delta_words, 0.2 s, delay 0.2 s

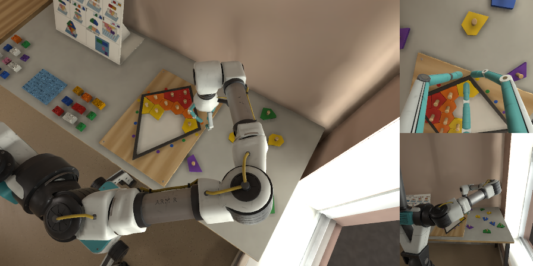R 9 869 431, -1 100 0, -67 0 -74, 22, tips 0 -17 199, 15 9 200, -15 9 199. Base. Camera 941, -1 92 40, 100 1 0

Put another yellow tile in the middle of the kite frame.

R right 106 down 10 near 40 ccw 5 close 1t500500500i499500500m500500500 B500500500
